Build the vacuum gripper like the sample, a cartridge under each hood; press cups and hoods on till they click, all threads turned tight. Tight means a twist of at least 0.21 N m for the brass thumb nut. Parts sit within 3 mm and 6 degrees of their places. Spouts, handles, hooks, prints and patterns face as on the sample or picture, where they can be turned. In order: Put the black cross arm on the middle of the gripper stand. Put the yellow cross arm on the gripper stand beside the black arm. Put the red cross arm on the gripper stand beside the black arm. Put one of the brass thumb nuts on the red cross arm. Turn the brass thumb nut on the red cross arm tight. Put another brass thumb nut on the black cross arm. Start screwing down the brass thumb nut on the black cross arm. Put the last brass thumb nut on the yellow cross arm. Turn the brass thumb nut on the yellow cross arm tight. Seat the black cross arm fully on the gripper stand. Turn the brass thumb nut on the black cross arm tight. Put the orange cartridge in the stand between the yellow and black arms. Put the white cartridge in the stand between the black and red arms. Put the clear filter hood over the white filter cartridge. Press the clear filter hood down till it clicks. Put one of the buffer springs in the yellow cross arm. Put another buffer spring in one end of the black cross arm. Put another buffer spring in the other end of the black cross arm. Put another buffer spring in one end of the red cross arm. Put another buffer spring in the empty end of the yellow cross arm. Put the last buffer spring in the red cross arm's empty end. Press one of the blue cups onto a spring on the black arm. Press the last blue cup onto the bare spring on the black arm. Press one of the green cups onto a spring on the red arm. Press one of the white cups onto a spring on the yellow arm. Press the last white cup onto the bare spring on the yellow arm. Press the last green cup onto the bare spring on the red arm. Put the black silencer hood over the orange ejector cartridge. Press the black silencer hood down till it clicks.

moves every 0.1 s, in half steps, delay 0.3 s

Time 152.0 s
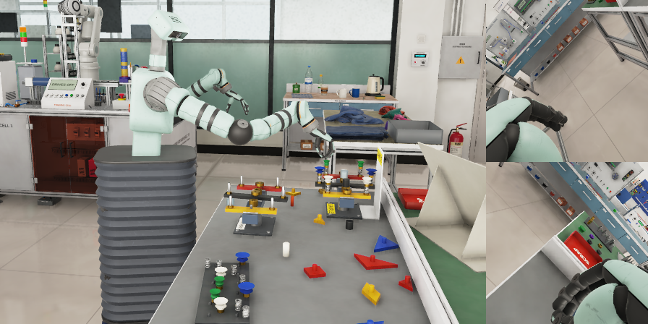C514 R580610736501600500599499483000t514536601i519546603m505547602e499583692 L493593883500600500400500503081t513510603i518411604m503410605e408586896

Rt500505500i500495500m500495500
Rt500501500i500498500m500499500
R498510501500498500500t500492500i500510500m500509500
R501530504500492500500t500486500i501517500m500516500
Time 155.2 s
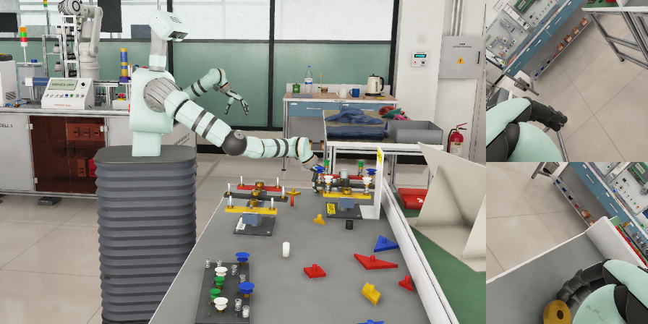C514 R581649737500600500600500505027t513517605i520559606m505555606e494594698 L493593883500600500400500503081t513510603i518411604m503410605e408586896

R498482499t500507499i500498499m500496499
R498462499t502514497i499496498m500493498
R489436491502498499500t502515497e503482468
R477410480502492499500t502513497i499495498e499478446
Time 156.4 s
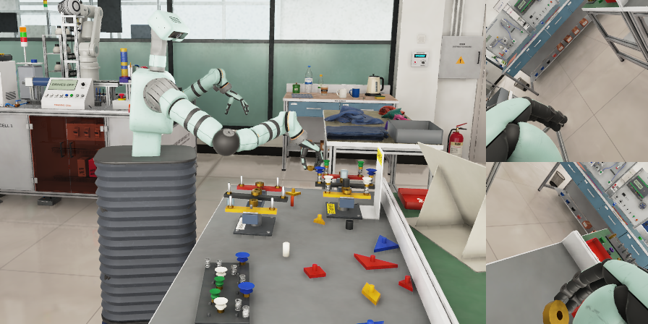C514 R566621723501600500599499515023t513519604i520555606m505554605e487588671 L493593883500600500400500503081t513510603i518411604m503410605e408586896

R433474413500488500500
R434476411500490500500
R438480408501490502500
R439482407501490502500
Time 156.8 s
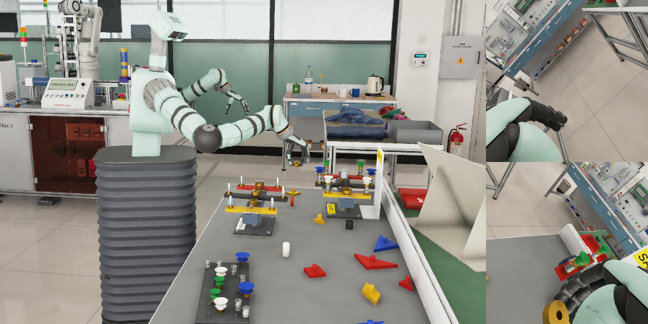C514 R549613704501600501597499524023t513519604i520555606m505554605e468579648 L493593883500600500400500503081t513510603i518411604m503410605e408586896

R441486407500490500500e412446461
R443488406500490500500e415462473
R447490403498490501500e420480482
R450492400498490501500e426504490
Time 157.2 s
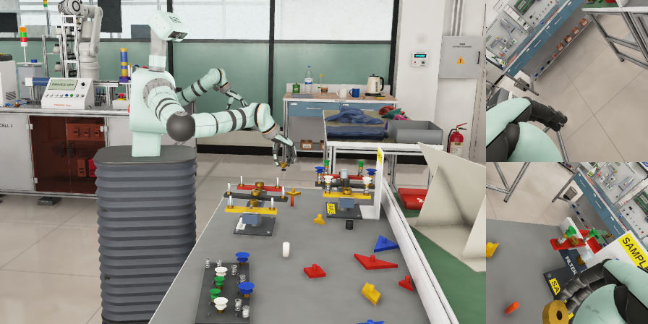C514 R537610686501600501595499530023t513519604i520554606m505554605e453569638 L493593883500600500400500503081t513510603i518411604m503410605e408586896

R453494397500490500500
R455498396500490500500
R457502396498490501500
R459504395498490501500
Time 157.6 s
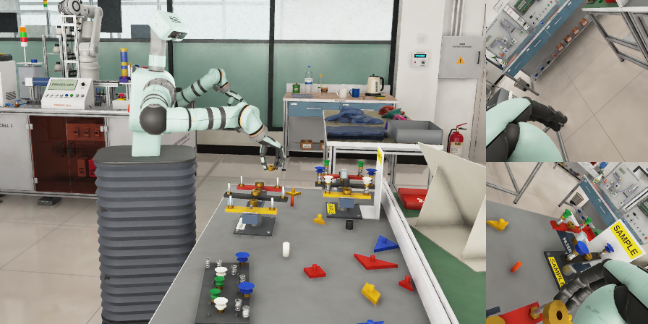C514 R525608663501600501592498539023t513519604i520554606m505554605e431566634 L493593883500600500400500503081t513510603i518411604m503410605e408586896

R463508394500490500500
R467512393498492501500
R473518395498492501500
R478526402500490500500
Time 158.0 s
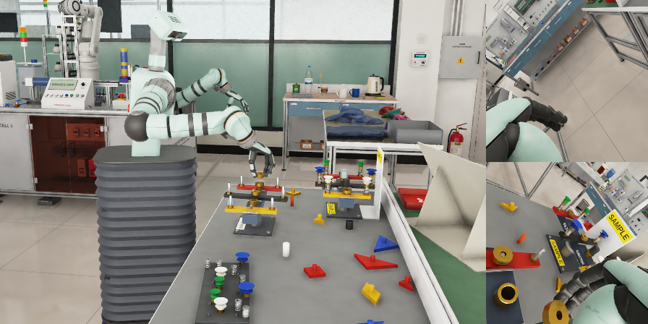C514 R517609643502600501589498545023t513519604i520554606m505554605e424570634 L493593883500600500400500503081t513510603i518411604m503410605e408586896

R484528425498492501500
R491526457498496501500
R494518481
Rt501516496
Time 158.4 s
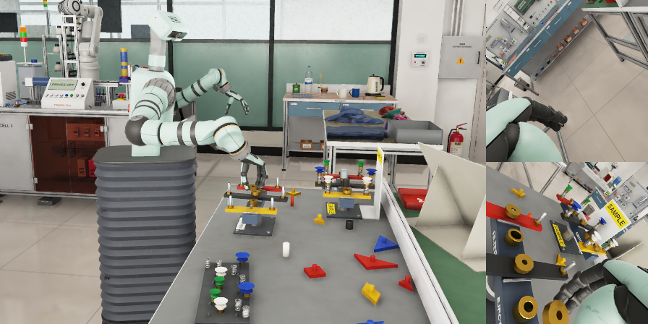C514 R511614619502600502585498552023t513519604i520554606m505554605e427574635 L493593883500600500400500503081t513510603i518411604m503410605e408586896

Rt501512498i499494498m500494498
hold
hold
R500498500497500497500t501513497
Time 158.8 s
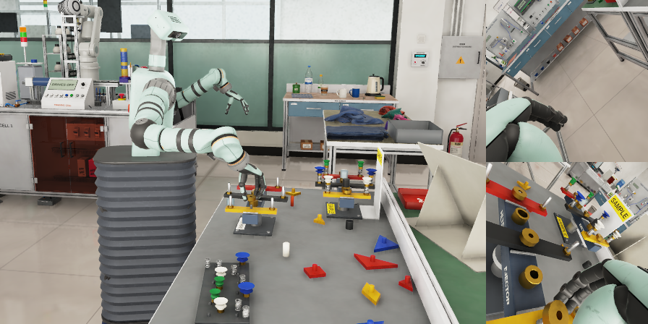C514 R510618615501600501585498553023t513519604i520554606m505554605e429575635 L493593883500600500400500503081t513510603i518411604m503410605e408586896

R501500502491500492500
R501502502488500489500
R499502502488500489500
R497504503491500492500
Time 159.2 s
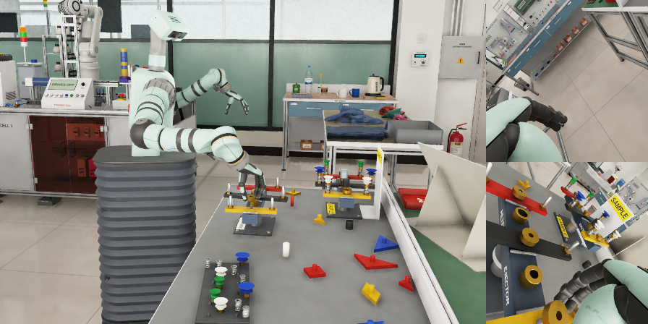C514 R510618615503600499584498553023t513518605i520554605m506554605e427576636 L493593883500600500400500503081t513510603i518411604m503410605e408586896

R498506501497500497500
R498508501
R498508501
R498506501
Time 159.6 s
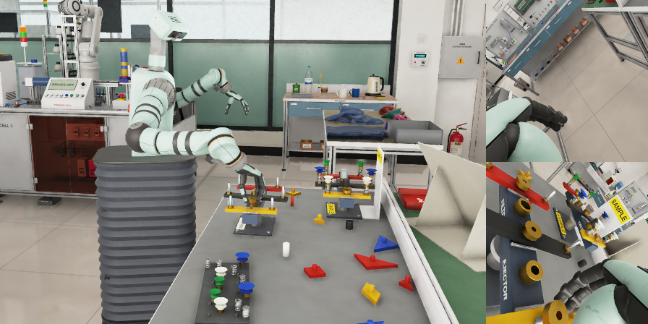C514 R511620615510599492584496554023t513518605i520555605m506554605e425579637 L493593883500600500400500503081t513510603i518411604m503410605e408586896

R498506501
R498506501
R498506501m499494497
Rt500515497i498493498m499493497
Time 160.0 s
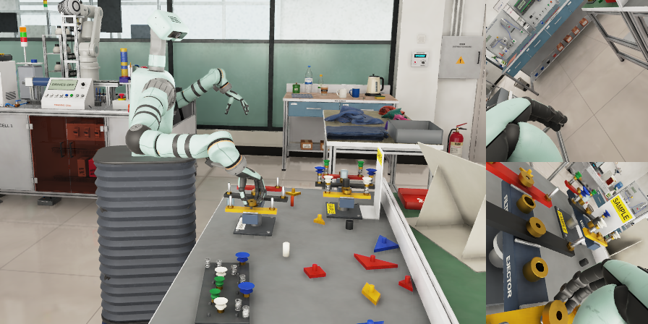C514 R511622615509599493584496554023t514518605i520555605m506554605e425581637 L493593883500600500400500503081t513510603i518411604m503410605e408586896

R500504500t501516496i498492498m499492497
R500498500t501518496
hold
hold
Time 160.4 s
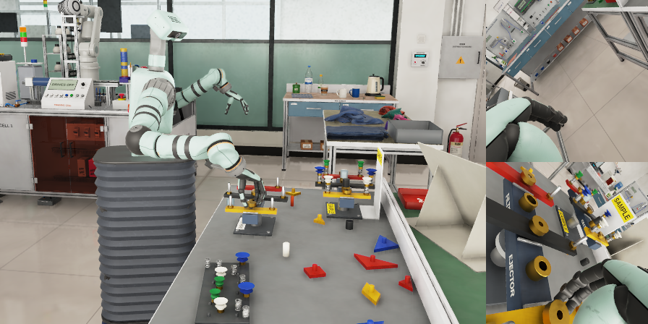C514 R511623615510599492584496554023t513518605i520554605m505553605e425581637 L493593883500600500400500503081t513510603i518411604m503410605e408586896

Rt501517496
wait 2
Rt501509499i500496499m500496499
Rt500501500i500501500m500499500
Rt500499500m500501500
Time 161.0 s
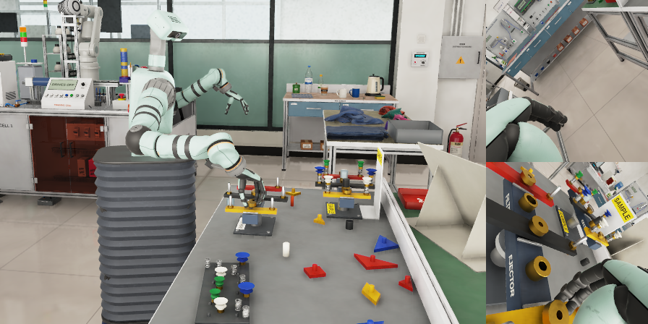C514 R511623615509599492584496554025t513517605i520555606m505553605e425581637 L493593883500600500400500503081t513510603i518411604m503410605e408586896

Rt500499500i500502500m500502500
Rt500498500i500502500m500503500
Rt500498500i500503500m500503500
Rt500494499i500509500m500509500
Rt500496500i500508500
Rt500499500m500507500
Rt500502500i500502500
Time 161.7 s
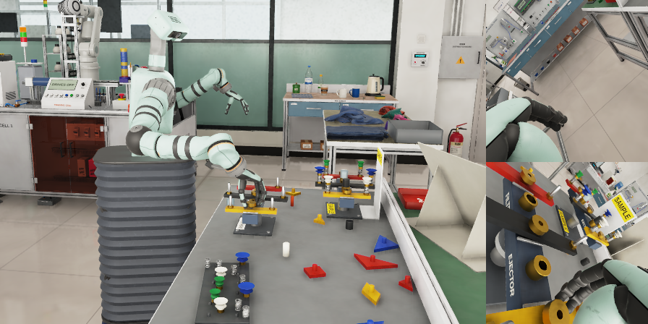C514 R511623615509599493584496554030t513515605i520558606m505556605e425581637 L493593883500600500400500503081t513510603i518411604m503410605e408586896

hold
hold
Rm501500500
hold
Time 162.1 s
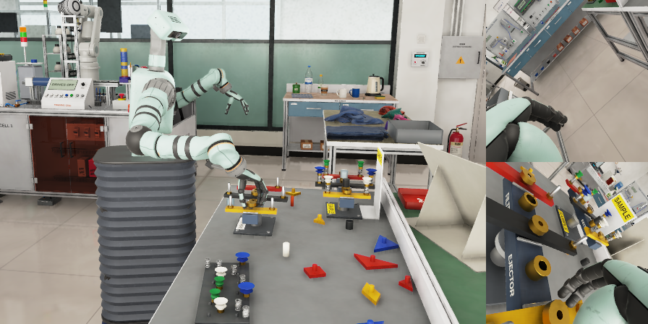C514 R511623615509599493584496554038t513514604i520565606m505564605e425581637 L493593883500600500400500503081t513510603i518411604m503410605e408586896

R498496501501500502500
R498496499503500503500
R498496499506500507500
R498496499507500510500
R498496501507500510500
R498496501507500508500
R498496509504500505500
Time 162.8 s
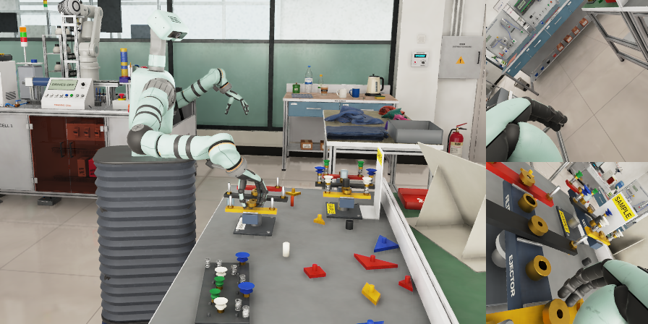C514 R511623615505600496584498554038t513514604i520565606m506564605e427579637 L493593883500600500400500503081t513510603i518411604m503410605e408586896

R500496527
R506498536
R517498530
R524496518
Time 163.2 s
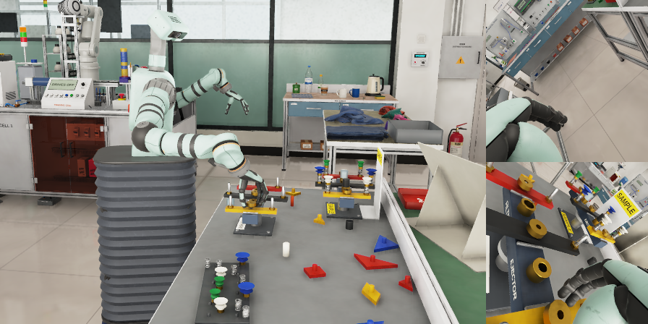C514 R511623616500600500584500554038t513514604i520565606m506564605e428578636 L493593882500600500400500503081t513510603i518411604m503410605e408586896

R527496507t498506500
R529496498t496507499
R526498490t493508499
R520498482t489509499
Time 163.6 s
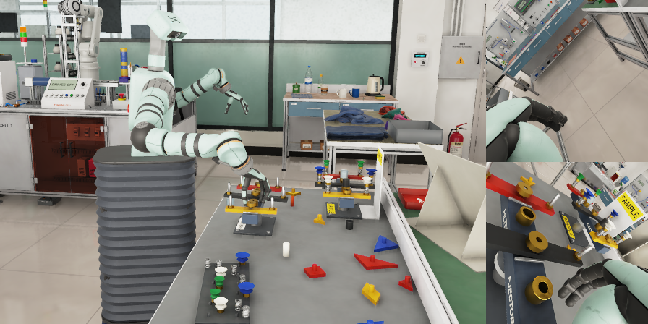C514 R514623621500600500585500553044t517509605i520565606m506564605e431578636 L493593883500600500400500503081t513510603i518411604m503410605e408586896

R511498474t488506500
R500500473t487500500
R488500474t490496500
R480500481t492494500
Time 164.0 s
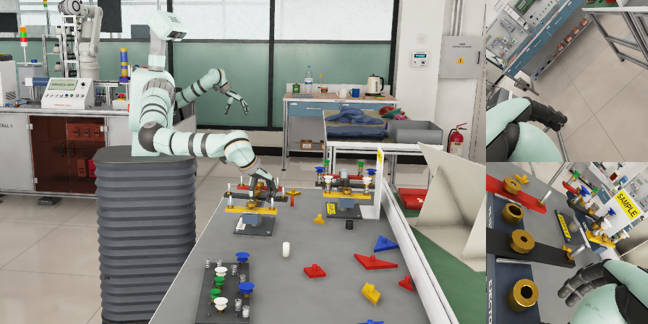C514 R519623620500600500585500553032t518520604i520565606m506564605e437578637 L493593883500600500400500503081t513510603i518411604m503410605e408586896

R476498488t497493500
R477496499t500494501
R478496511t503494501
R482496518t505496501
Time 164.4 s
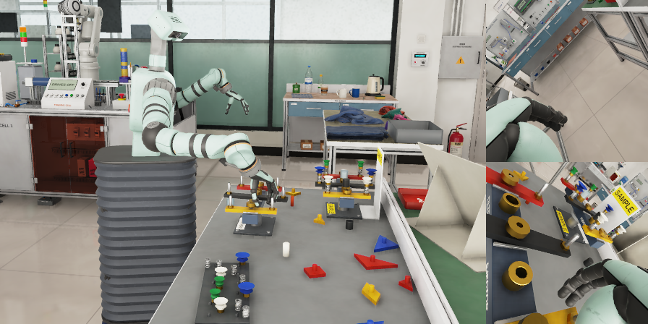C514 R517623615500600500584500554034t506519603i520565606m506564605e436578637 L493593882500600500400500503081t513510603i518411604m503410605e408586896

R488498522t508498501
R497496524t511502501
R505496526t513506501
R515496523t512511501
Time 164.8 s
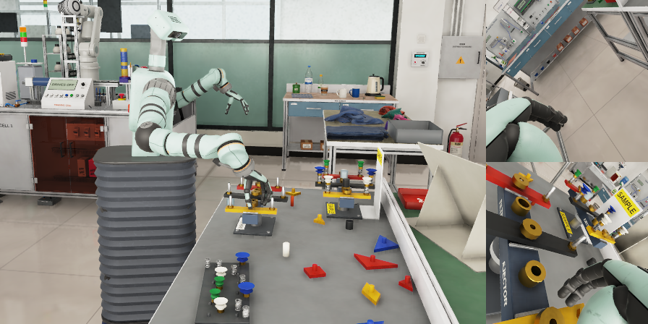C514 R513624617500600499584500554043t503509604i520565606m506564605e430578636 L494593882500600500400500503081t513510603i518411604m503410605e408586896

R523496514t509515500
R526496505t503517499
R526496495t497516499
R518496484t495511499
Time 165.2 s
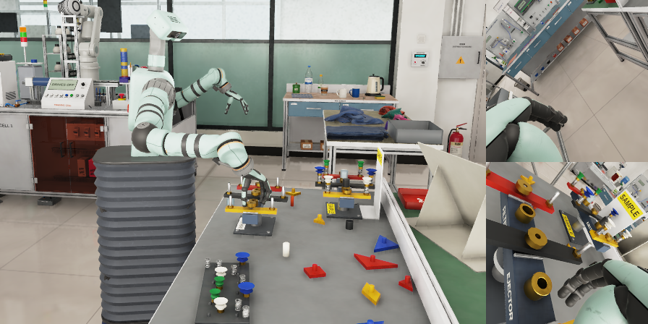C514 R513624620500600499584501554050t515502605i520565606m506564605e430578636 L493593882500600500400500503081t513510603i518411604m503410605e408586896

R510498478t491506500
R501500475t491501500
R491500476t490497501
R482500482t491493501
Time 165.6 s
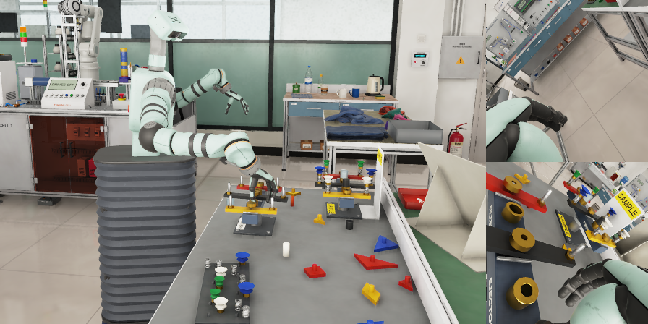C514 R519623620500600500585500553030t521522603i520565606m506564605e436578637 L493593883500600500400500503081t513510603i518411604m503410605e408586896

R476500488t494489501
R472500496t497486501
R473498506t501485501
R480498516t505487502
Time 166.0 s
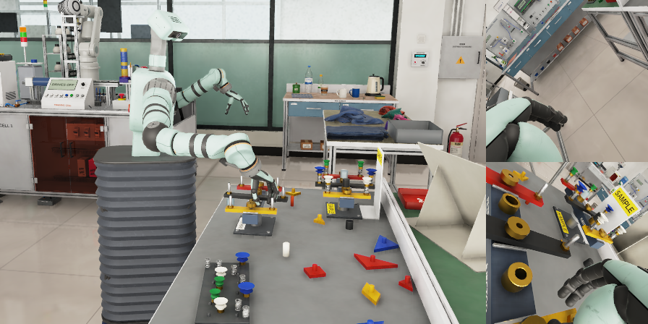C514 R517623616500600500584500554026t509526603i520565606m506564605e436578637 L494593883500600500400500503081t513510603i518411604m503410605e408586896

R486496525t509491501
R495496526t511497501
R507496525t511502501
R514496521t509507501
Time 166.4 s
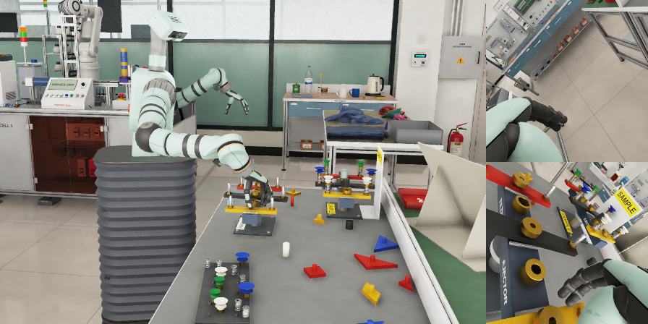C514 R513624617500600499584500554044t504509604i520565606m506564605e430578636 L493593882500600500400500503081t513510603i518411604m503410605e408586896

R520496513t506511501
R524496503t502514500
R526496495t497515500
R521498486t492514499
